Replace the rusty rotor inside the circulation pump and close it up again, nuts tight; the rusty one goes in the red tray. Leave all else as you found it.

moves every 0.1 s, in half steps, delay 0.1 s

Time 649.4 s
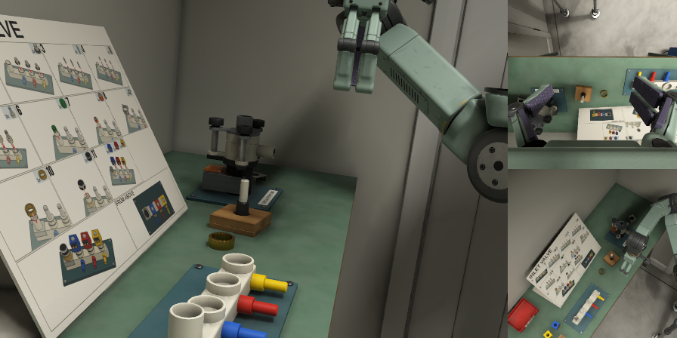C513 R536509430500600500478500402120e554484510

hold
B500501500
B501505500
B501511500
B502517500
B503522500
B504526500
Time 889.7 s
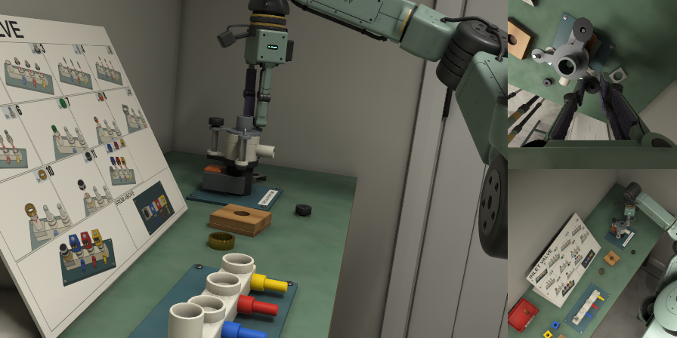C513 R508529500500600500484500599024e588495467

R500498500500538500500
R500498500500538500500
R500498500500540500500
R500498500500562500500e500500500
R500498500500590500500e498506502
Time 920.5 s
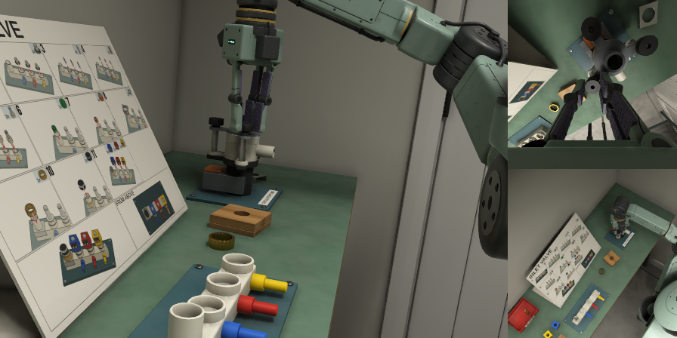C513 R503528476500600500579500562024e588497468

hold
R500502500500542500500
R500502500500586500500e507486493
R502502500500606500500e504494497
R502502500500606500500e502504502
R502502500500606500500e502502500
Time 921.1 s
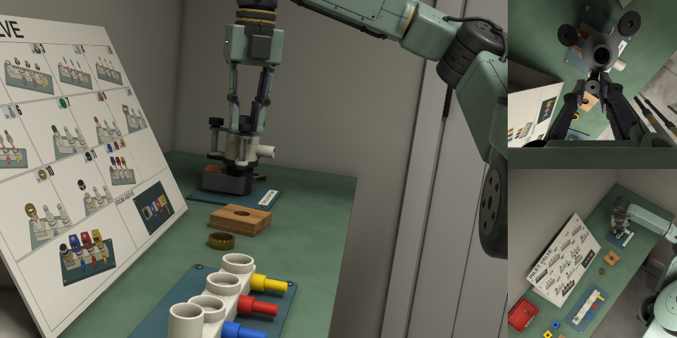C513 R503528476500600500600500508024e588495467

R500502500500602500500e502498498
R500502500500580500500e502504502
R500502500500550500500
R500502500502538500500
R500502500502536500500e500506502
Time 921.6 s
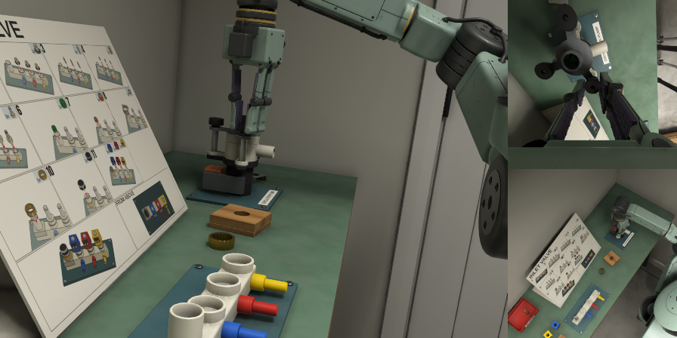C513 R503529476500600500581500441024e589494467

R500502500500536500500
R500502500500538500500
R500502500500564502500e504498499
R500502500500576500510e501508504
R500502500500516500508
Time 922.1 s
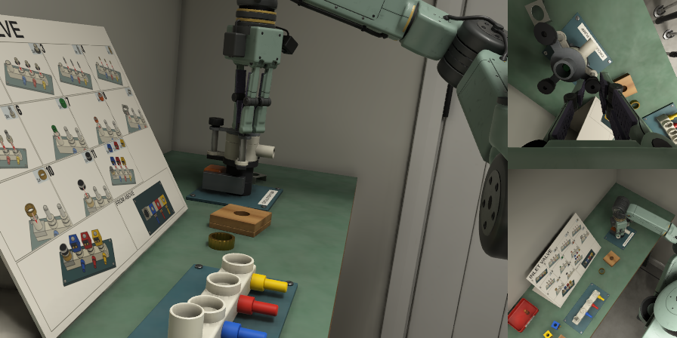C513 R503529476500600500546500411024e588495467

R500502498500436500500
R500500498500394500500e497512505
R500498500500388500500
R500498500500386500500e500502500
R500500500500386500500e502498500
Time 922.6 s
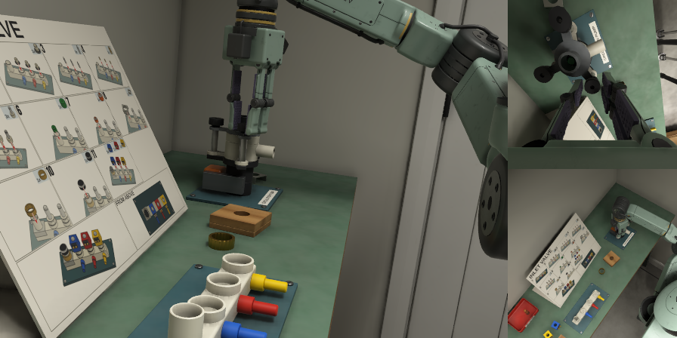C513 R503529476500600500590500457032e587499468

R500500500500386500500e504494497
R500500500500402500489e502494498
R500500500500478500500
R500498500500562500500
R500498500500604500500e505482491
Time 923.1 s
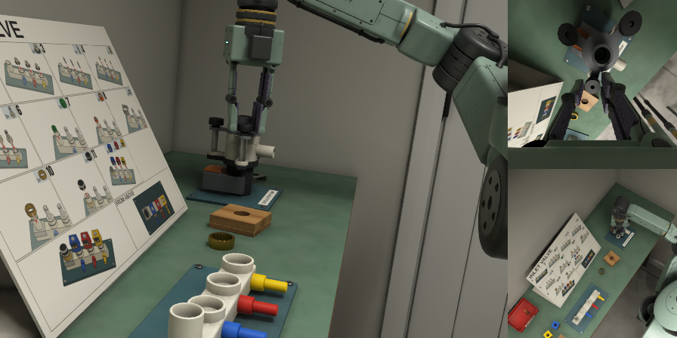C513 R503529476500600500599500516025e588495467

R500498500500614500500e502498498
R500498500500614500500e500504502
R500498500500614500495e500504502
R500498500502612500500e500500500
R500498500502604500510e500496498
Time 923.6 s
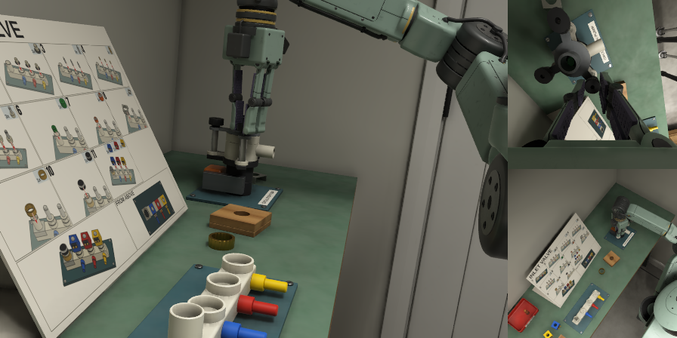C513 R503529476500600500565500424025e588495467

R500498500500554500507
R500498500500496500500
R500502500500468500500
R500502500500462500500
R500500500500462500500
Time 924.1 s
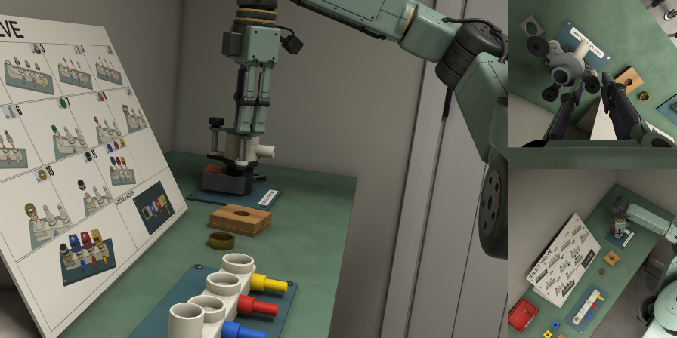C513 R503529476500600500548500412032e588497468

R500500500500456500500
R500500500500430500500e499510504
R500500500500404500500e500506502
R500500500500392500500e502496498
R500500500500386500500e502496498
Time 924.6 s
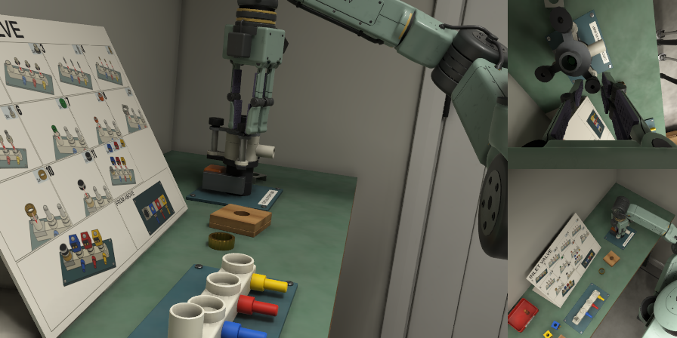C513 R503528476500600500590500457032e588498468

R500500500500384500500
R500500500500400500490e502496498
R500502500500480500500
R502500500500562500500e509474489
R502500500500606500500e503490495
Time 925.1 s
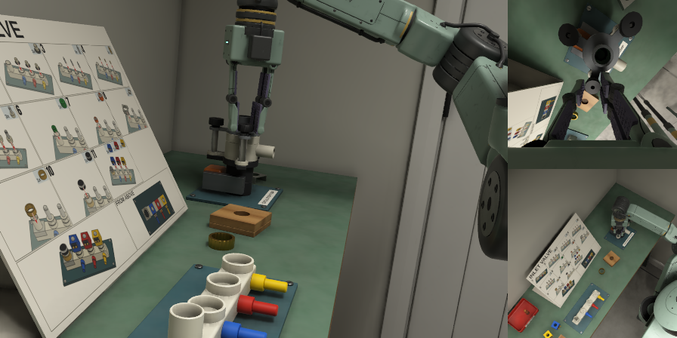C513 R503529476500600500599500516025e589496467

R500500500500614500500e500498500
R500498500500614500496e498504502
R500498500500616500500e498504502
R500498500500616500500e502496498
R500498500500600500510e502496498
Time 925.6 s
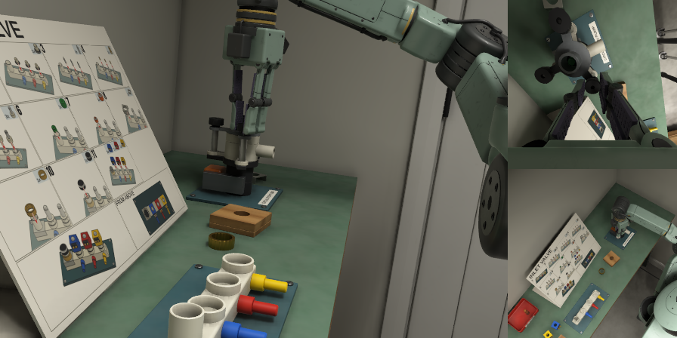C513 R503529476500600500564500423024e588495467

R500498498500520500507
R500500498500442500500
R500502500500426500500
R500502502500446500500
R500500500500460500500e500498500
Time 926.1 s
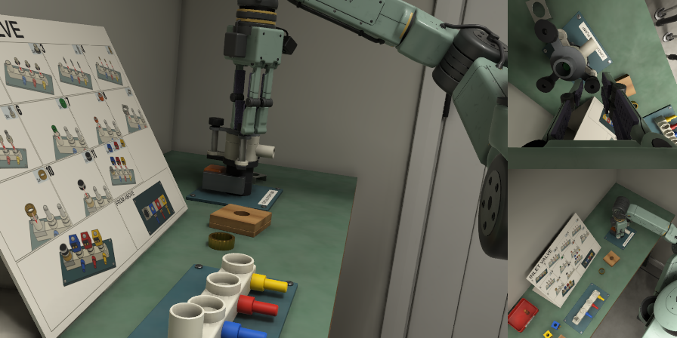C513 R503529476500600500570500429032e588499469

R500500500500462500500e505484493
R500500500500462500500
R500500500500458500500
R500500500500432500500
R500500500500406500500e500500500
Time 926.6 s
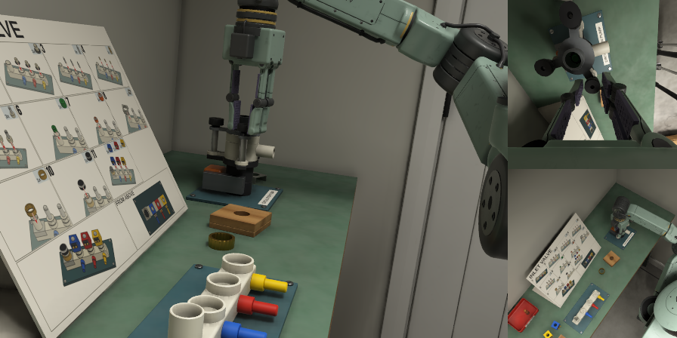C513 R503529476500600500592500461032e587499469

R500500500500390500500
R500498500502400500490e503488495
R500500500500478500500
R502500500500562500500e507474489
R500500500500604500500e503490494
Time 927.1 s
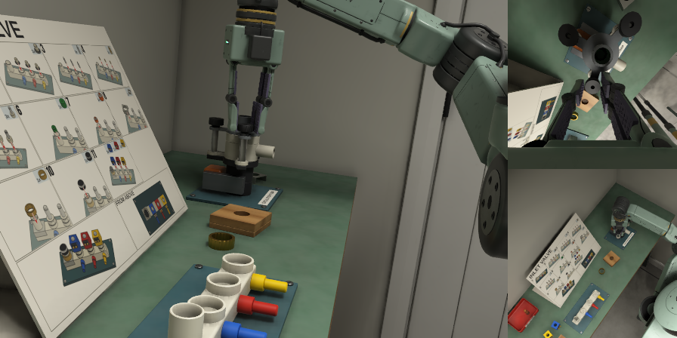C513 R503529476500600500599500516025e589496467

R500500500500614500500e500498498
R500500500500612500496e500500500
R500500500500614500500e500498500
R500500500500614500500e500500500
R500500500500596500510e498506502
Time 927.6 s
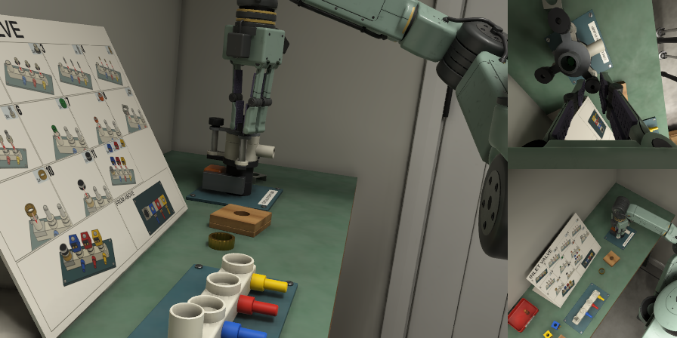C513 R503529476500600500564500423024e588495467

R500500500500520500508
R500500500500438500500e501508504
R500500500500396500500
R500500500500386500500e497514506
R500502500500388500500e500502500
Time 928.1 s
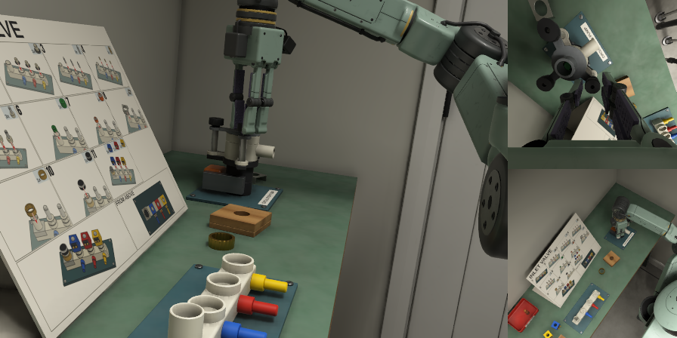C513 R503529476500600500580500440032e588498468

R500500500500384500500
R500500500500388500500e500500500
R500500500500402500489e502494498
R502500500500476500500
R500500500500562500500
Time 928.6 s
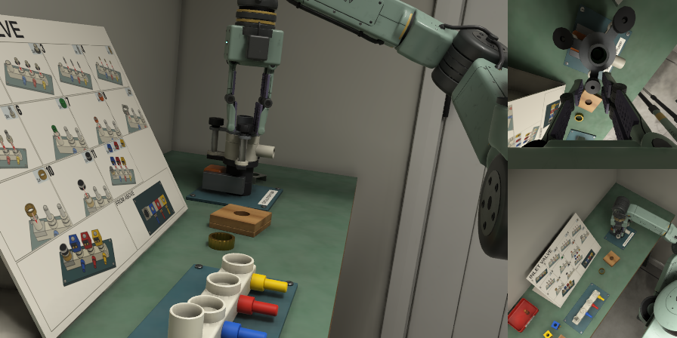C513 R503529476500600500596500528028e588497468

R500500502500606500500e505480491
R500500500500614500500e502494498
R500500500500616500496e498500500
R500500500500614500500e498502500
R502500500500616500500e500500500
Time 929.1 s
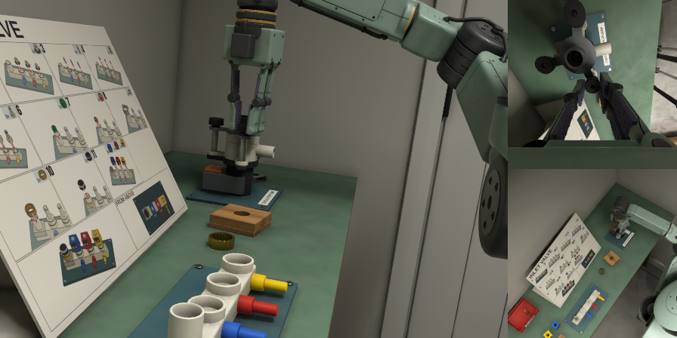C513 R503529476500600500579500439024e589495467

R502500500500606500500e500504502
R502500500500566500500
R502500500500526500500
hold
hold
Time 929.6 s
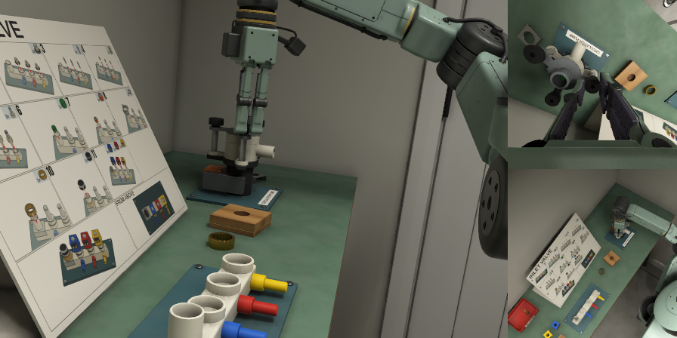C513 R503529476500600500529500404024e589495467

R500500500500454500510
R500500500500406500507
R502500500500386500500e497514506
R500500500500386500500
R500500500500386498500e500496498
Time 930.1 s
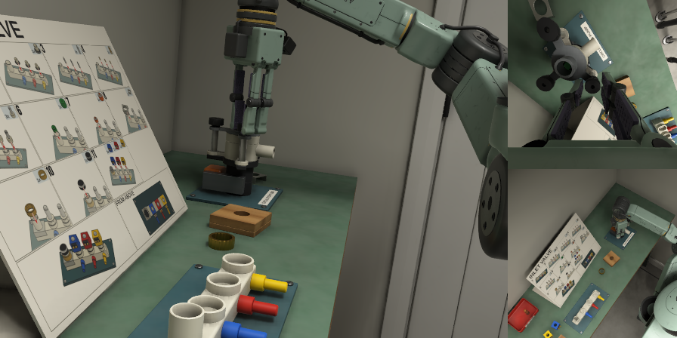C513 R503529476500600500579500439032e588499469

R500502500500384498500
R500500500502388500500e502500500
R500500500500400500490e504494497
R500500500500478500500
R500500500500564500500
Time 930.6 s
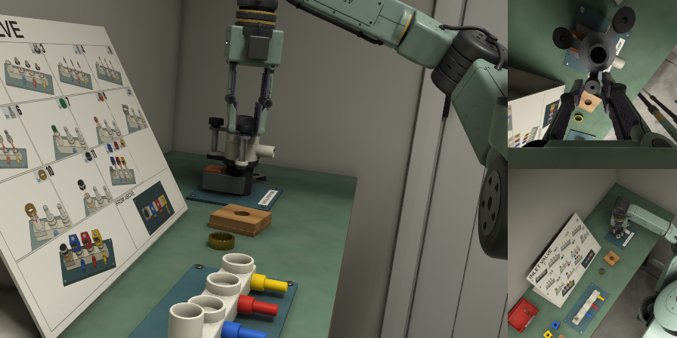C513 R503529476500600500596500528029e588497468

R500500500500606500500e505488493
R500500500500614502500e502500500
R500500500500614500496e502500500
R500500500500614500500e502496498
R500500500500612500500e502496498
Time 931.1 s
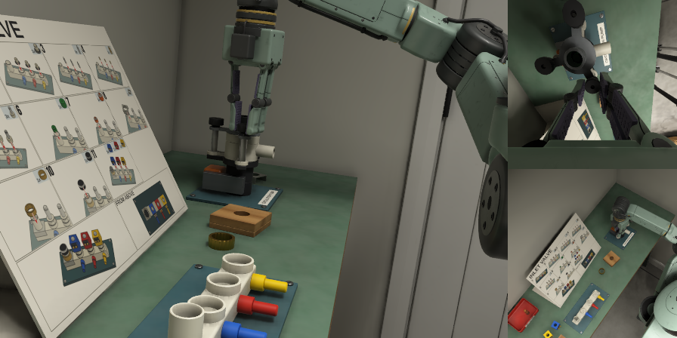C513 R503529476500600500579500439024e589495467

R500500500500600500510e500506502
R500498500500522500507
R500498500500440500500
R500500500500394500500e497512506
R500502500500388500500
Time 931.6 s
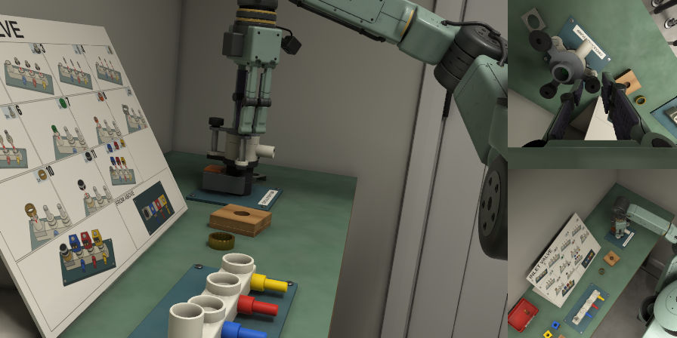C513 R503529476500600500565500424032e588498468

R502500500500386500500e500500500
R500502500500386500500e500498498
R500500500500384500500e501492496
R500500500500400500490e502494498
R500500500500478500500
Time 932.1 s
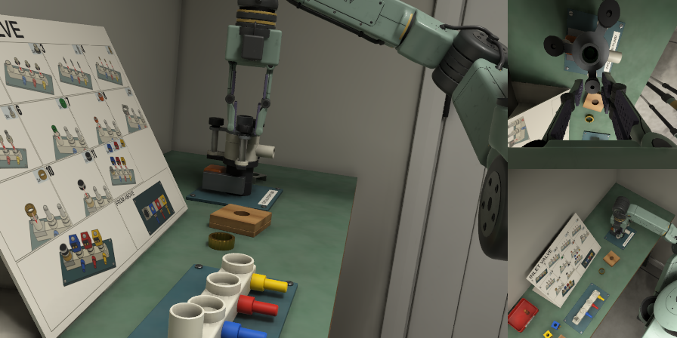C513 R503529476500600500599500517032e588498468

R500500500500560500500
R500500500500606500500e503486494
R500500500500614500500e500500500
R500500500500616500496e498504502
R500500500500614500500e500504502
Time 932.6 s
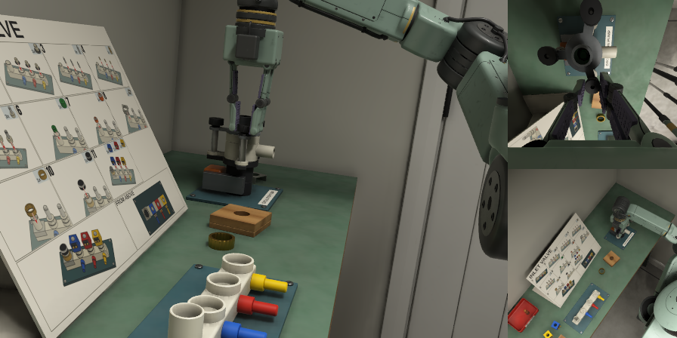C513 R503529476500600500590500456025e589495467

R500500500500612500500e500500500
R500500500500600500510e500500500
R500500500500524500507
R500498500500438500500
R500500498500394500500e495516507
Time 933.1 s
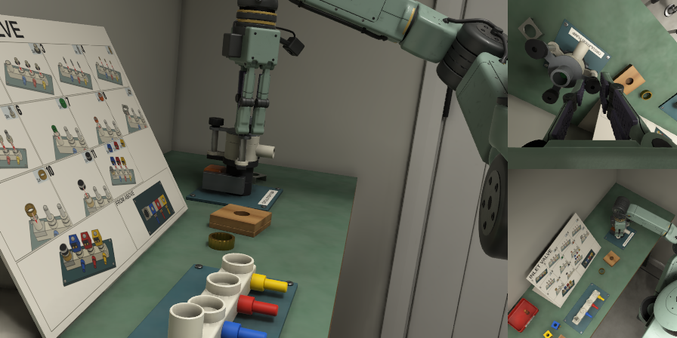C513 R503529476500600500549500413032e588497468

R500500500500386500500e497510505
R500500500500388500500e500498500
R500500500500388500500e500496498
R500500500502386500500e498506502
R500500500502402500490e502496498
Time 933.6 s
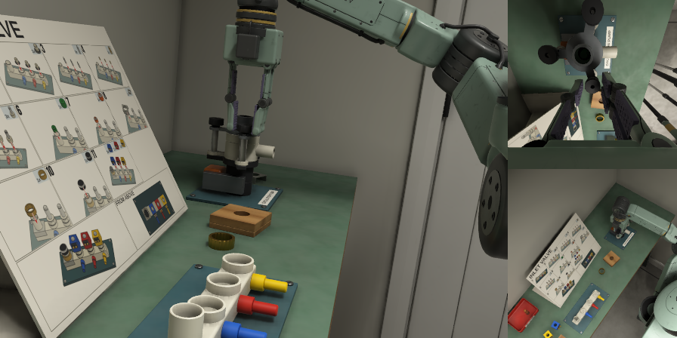C513 R503529476500600500600500498032e588499468

R500500500500478500500
R502500500500562500500
R500500500500606500500e503488495
R500500500500614500500e500502502
R500500500500616500500e498506502
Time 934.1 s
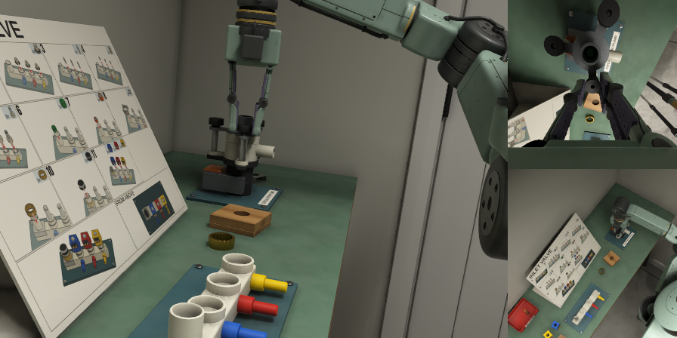C513 R503529476500600500597500475025e589495467

R500500500500614500496e500502500
R502500500500612500500e502498498
R502500500500598500510e504496497
R500500500500520500507
R500500500500438500500
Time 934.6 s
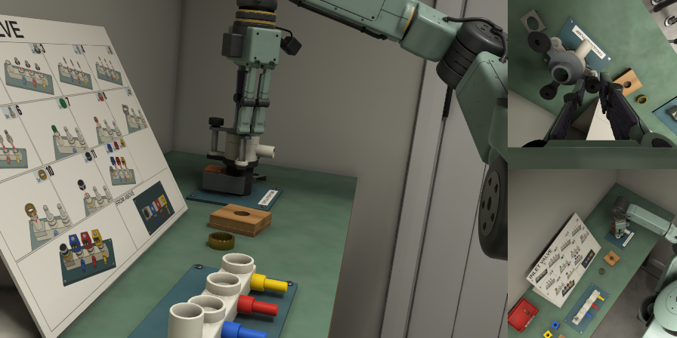C513 R503529476500600500539500408027e588495467

R500500500500396500500
R500502500500386500500e499514506
R500500500500386500500e500500500
R500500500500388500500e502494498
R500500500500386498500
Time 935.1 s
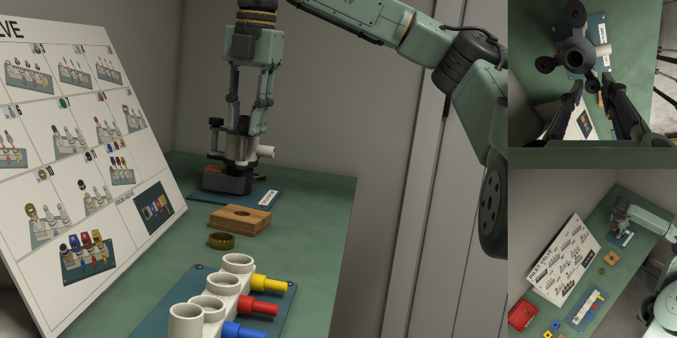C513 R503529476500600500597500478032e588498468

R500500500500402498490e501490496
R500500500500480500500
R502498500500562502500e510476488
R500500500500606502500e503490495
R500500500500614500500e500498500
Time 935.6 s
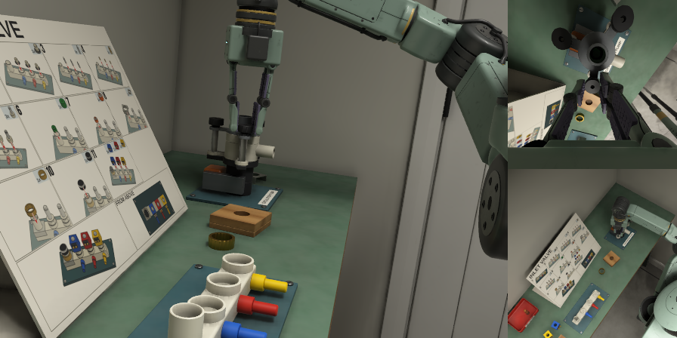C513 R503529476500600500600500497025e589495467

R500500500500616500500e500500500
R500500500500614500496e500500500
R500500500500614500500e500502500
R500500500500598500510e498506502
R500500500500522500507
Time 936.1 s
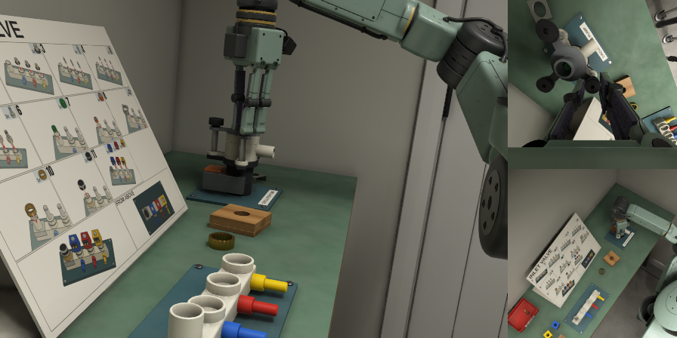C513 R503529476500600500548500412024e588496467

R500500500500438500500e497514506
R500502500500394500500e499510504
R500502500500384500500
R500500500500386500500e498504502
R500500500500388500500
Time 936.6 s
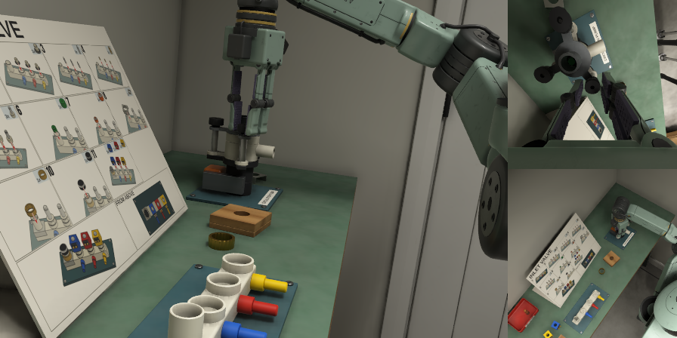C513 R503529476500600500591500458032e588499468

R500500500500386500500e502492498
R500500500500400500490
R500498500500478500500
R500500498500562500500
R500500500500606500500e506472487
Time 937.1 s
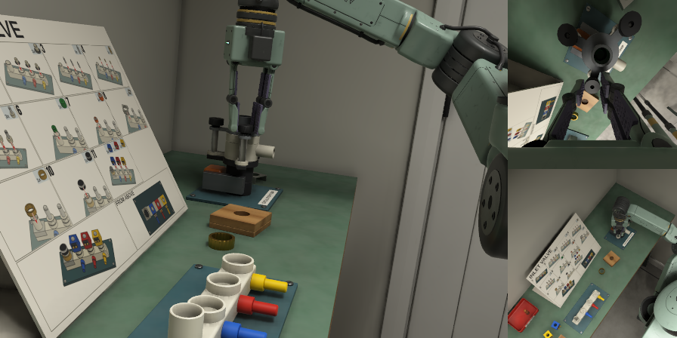C513 R503529476500600500599500516025e588497468

R500500500500614500500e503488494
R500500500500612500496e500500500
R500500500500614500500e498504502
R500500500500614500500e500500500
R500500500500604500500e500504502
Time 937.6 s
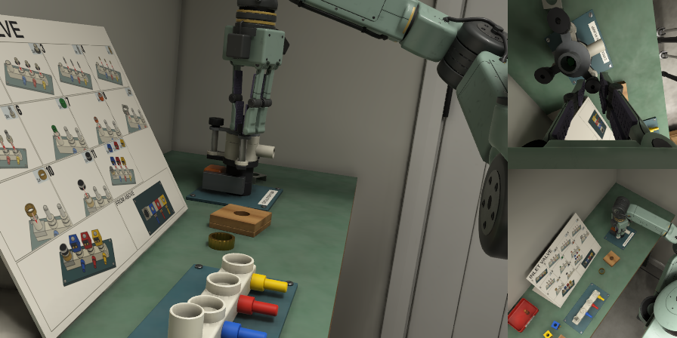C513 R503529476500600500565500424024e589495467

R500500500500570500500
hold
hold
hold
R500500500500454500510
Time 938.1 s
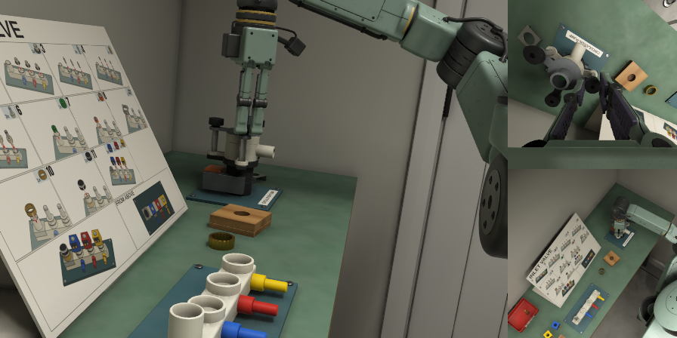C513 R503529476500600500529500404024e589495467

R500500500500408500508
R500500500500388500500e499512504
R500500500500388500500
R502500500500386500500e502496498
R500502500500388500500
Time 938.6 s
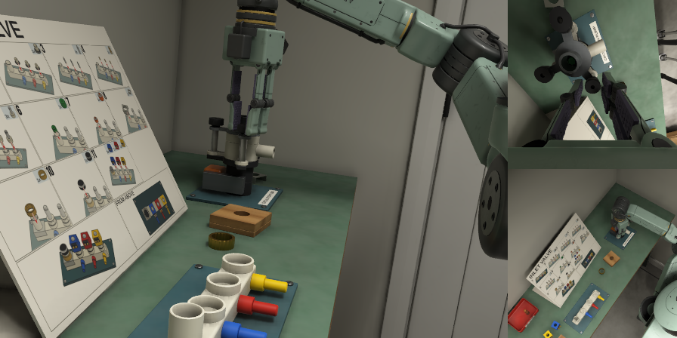C513 R503529476500600500591500458032e588498468

R500500500500388498500e500500500
R500500500500402498489e500494498
R500500500500478500500
R500500500500562502500
R500500500500604500500e505486493
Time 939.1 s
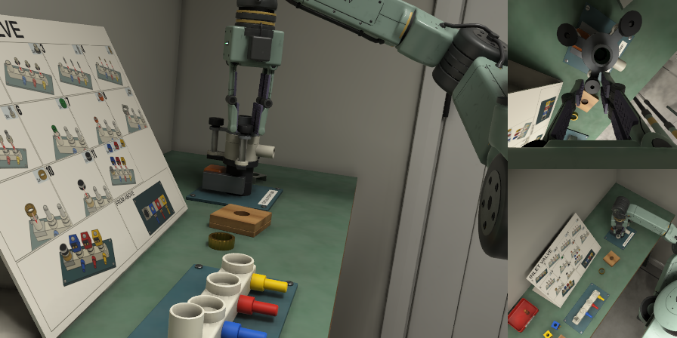C513 R503529476500600500599500516025e589496467

R500500500500614500500e500500500
R500500500500614500500e498504502
R500500500500612500496e502496498
R500500500500616500500e502496498
R500500500500600500510e500502500
